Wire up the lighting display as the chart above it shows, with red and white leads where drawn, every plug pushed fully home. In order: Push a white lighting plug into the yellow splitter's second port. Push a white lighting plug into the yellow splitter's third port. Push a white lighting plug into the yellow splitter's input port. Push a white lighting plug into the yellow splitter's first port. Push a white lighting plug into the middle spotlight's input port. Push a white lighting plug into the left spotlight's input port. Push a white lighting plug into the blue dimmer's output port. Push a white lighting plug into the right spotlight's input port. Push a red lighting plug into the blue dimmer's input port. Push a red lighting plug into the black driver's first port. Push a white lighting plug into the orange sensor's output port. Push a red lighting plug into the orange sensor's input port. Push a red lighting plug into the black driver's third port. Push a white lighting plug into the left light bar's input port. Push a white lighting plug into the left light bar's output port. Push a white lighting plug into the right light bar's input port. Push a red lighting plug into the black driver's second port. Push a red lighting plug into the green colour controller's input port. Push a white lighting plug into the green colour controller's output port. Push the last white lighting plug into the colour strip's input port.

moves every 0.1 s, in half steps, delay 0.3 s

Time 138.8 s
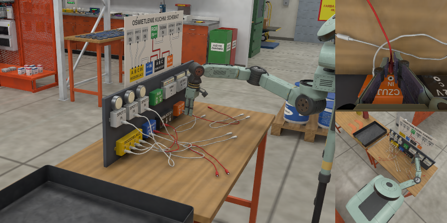C519 R535665735490599505458500409011e628616755

hold
hold
R491500505
R480500509498498500500
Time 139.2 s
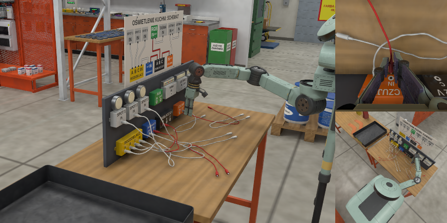C519 R535666735489599505458500409011e628616755

R478500511500498502500
R483500508501500504500
R485500506503500507500e498492498
R485500508503500507500
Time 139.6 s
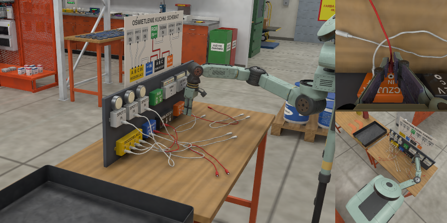C519 R533665736489599504458500409011e626616754

R483500508503500507500
R483500508
R487500506
hold
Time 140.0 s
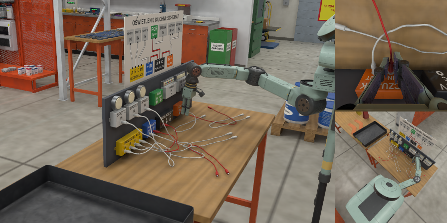C519 R530666738487599506459500409011e626616753

R495500503
R500500500
R502498500
hold
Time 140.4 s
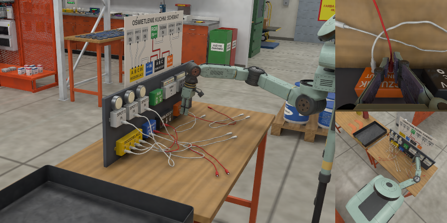C519 R529666738487599506458500409011e625616753

hold
R500498500500500500511
hold
hold
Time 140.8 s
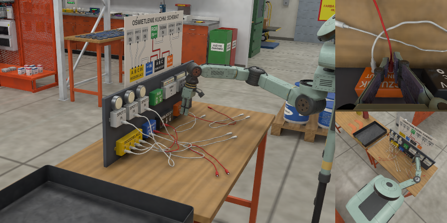C519 R529666738485599507459500409011e626616754

hold
R509492495
R524472489
R542456502500504500500
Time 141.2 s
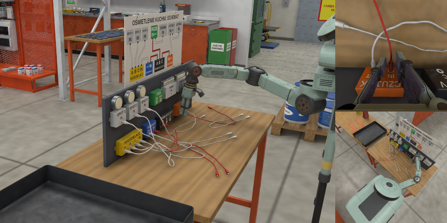C519 R529665738485599506459500409022e626616754

R557456537500514500500
R567468570498522498500e564478533
R569476595496528497500e570482534
R571486609498532498500e570488532
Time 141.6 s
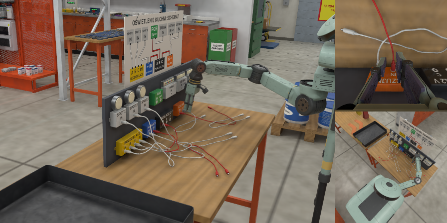C519 R536659738485599507456500410022e630613756

R569496611498532498500e566500530
R567508609499532496500e561506525
R567518609499532496500e558506520
R567528609498532498500e556512520
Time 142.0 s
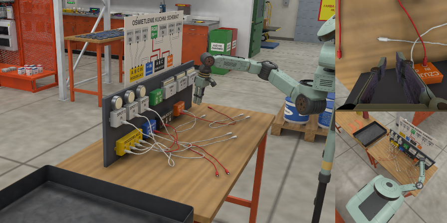C519 R551654759487599509438499422022e645609764

R564532602498530498500e550518517
R556532589498526498500e538520514
R541524565500520498500e527512508
R525514540500512500500e516504504
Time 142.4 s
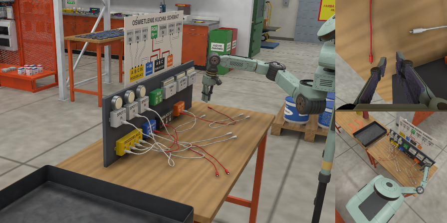C519 R565659783491599510421499439022e658611769

R510506516
hold
hold
hold
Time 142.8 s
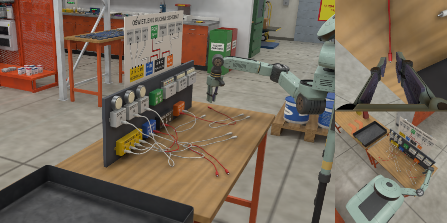C519 R573663795493599510414499449022e665614771

R502524500502498498500
R502548500502496498500
R502554498
R502544498500498500500
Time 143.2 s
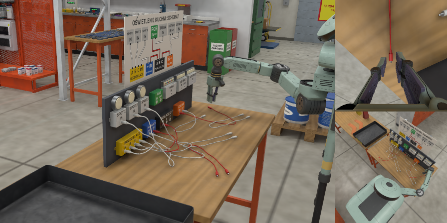C519 R573664795493599510414499449022e665614771

R500530500
R500516500500500500478
hold
hold
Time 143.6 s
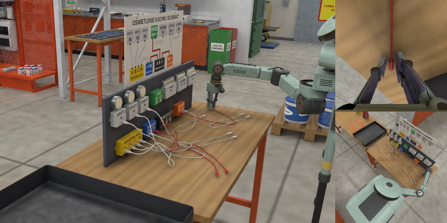C519 R574674795494599511415500447022e666620772

hold
hold
hold
R500496500
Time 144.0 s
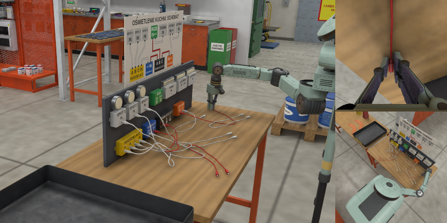C519 R573675795494599510415500447012e666621772

R500470500e494478497
R497444495500498500500e491466495
R484430471500494500500e483464491
R470434443500490500500e475466488
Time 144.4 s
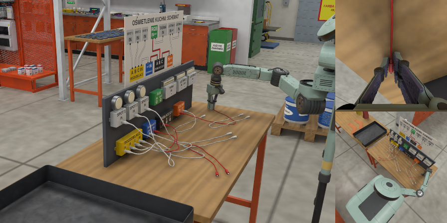C519 R574675795494599510415500447011e666621772

R456446415500486500500e464470487
R446460395500482500500e456474484
R443470389500480500500e450478481
R442472387500478500500
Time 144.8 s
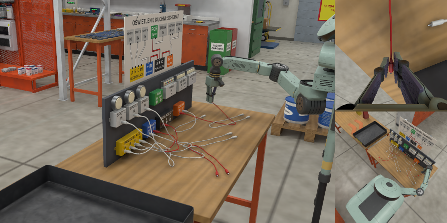C519 R569660787493599510418500443011e663613771

R444476387498478500500
R444484387498480500500e432488470
R440496384500480500500e430492466
R440506384500480500500e428500463
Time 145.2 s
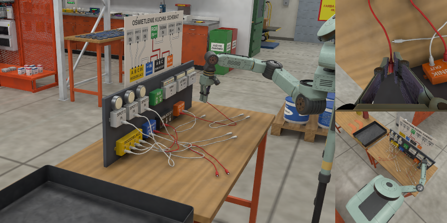C519 R557653763492599510428501431011e652609766

R442518387500480500500e431506462
R443524391500480502500e429510457
R443530391498480502500e430516454
R443532391498480500500e431516448
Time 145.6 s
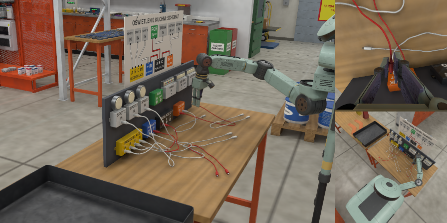C519 R544653737491599508439501421011e637607759

R442532401500480500500e433520444
R441534421500484502500e439522445
R447532462500490502500e456520457
R458526498e473516474
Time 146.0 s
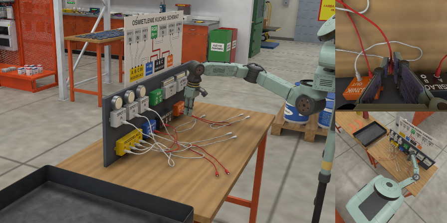C519 R532660713491599506452501412011e621610748

R475514508
hold
R500500502
hold
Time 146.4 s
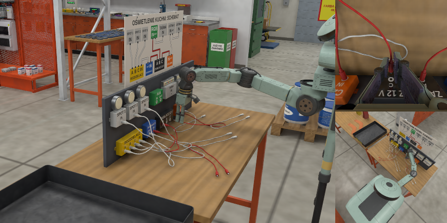C519 R521666707490599505458501409011e611614738

hold
hold
hold
hold
R491498505
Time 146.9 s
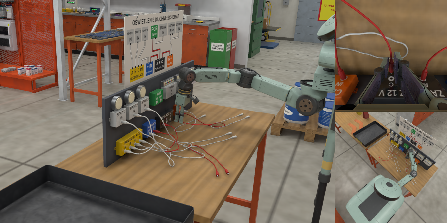C519 R521666707489599506457501409011e611615738

R481496507500498502500
R479498507
R483498508501500504500
R487500508503500507500
R485500508503500508500
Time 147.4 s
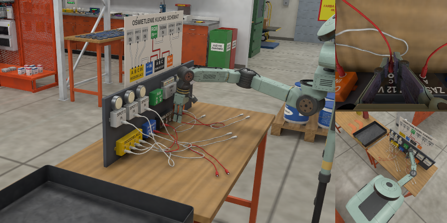C519 R518666708489599505458500409011e610615737

R483498508
R483498508
R485498508
hold
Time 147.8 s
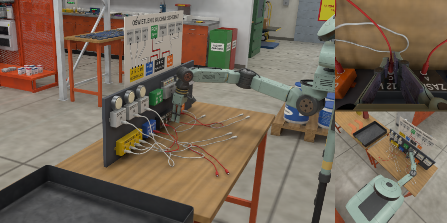C519 R516666709486599506458500409011e609615736

R496500501
R502500500
hold
R502498500
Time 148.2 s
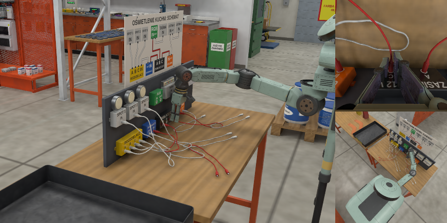C519 R515666709487599506458500409011e608616735

hold
hold
R502498500502500500511
hold
hold
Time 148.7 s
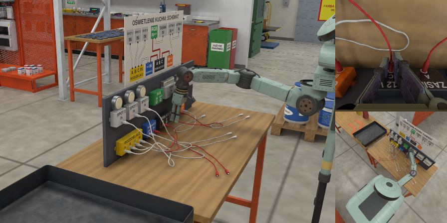C519 R516666709485599507458500409011e609616737

hold
R507490495
R522472489e515478510
R539460498498512500500e521470519
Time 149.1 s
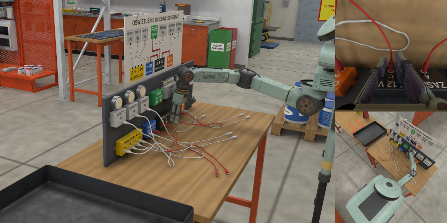C519 R516666709485599507458500409022e609615737

R550460517498534498500e531472527
R553468542497556495500e534476529
R554478562495572495500e536480531
R554488574495582495500e538486534
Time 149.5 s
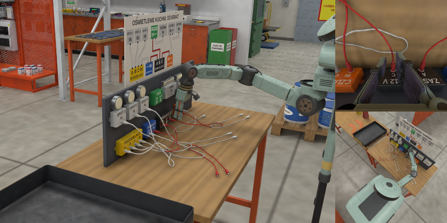C519 R522659709485599508452500412022e612612739

R553494578495584495500e540488534
R553500578495584495500e542492534
R552506576494584497500e544498535
R552514576494584499500e547502537
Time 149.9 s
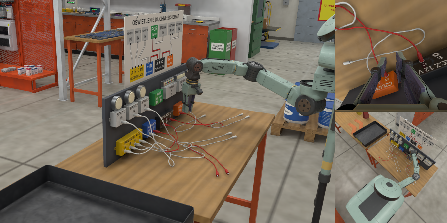C519 R533655723493599511413499450022e620607746

R552520576494582499500e551506538
R552526574494582499500e553508536
R549528570494578501500e554510534
R540522558496564501500e547508527
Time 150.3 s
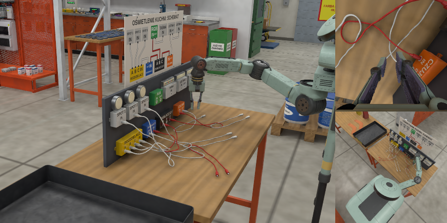C519 R545657739500600508401499511022e630606754

R530516543498546502500e534504519
R517508523498526500500
R507504509500512500500
hold
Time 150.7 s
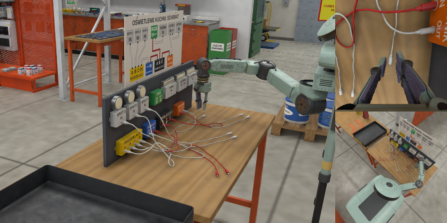C519 R554662753502600503420500560022e642608762

hold
hold
R498526500
R498550498
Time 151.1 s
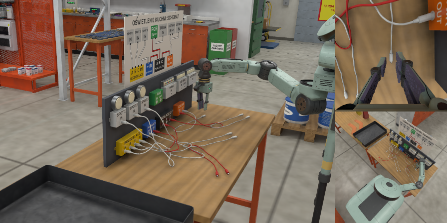C519 R556663755502600503425500566022e644609763

R498558498
R498548498
R500532498
R500516500500500500478
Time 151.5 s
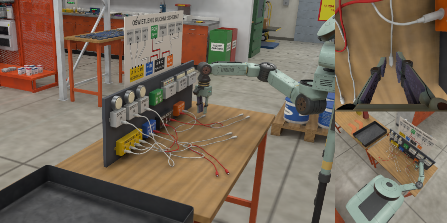C519 R555670755502600503425500566022e644611764

hold
hold
hold
hold
